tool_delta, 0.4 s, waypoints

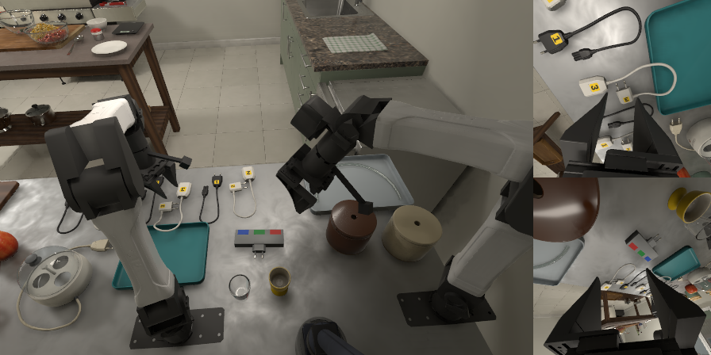R 85 494 376, -42 90 12, -53 -14 -84, 75. L -288 553 465, 5 100 -4, -42 -2 -91, 45. Camera 640, -2 74 67, 100 3 0

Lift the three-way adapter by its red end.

R499549567489488470500 L486509522499500464500
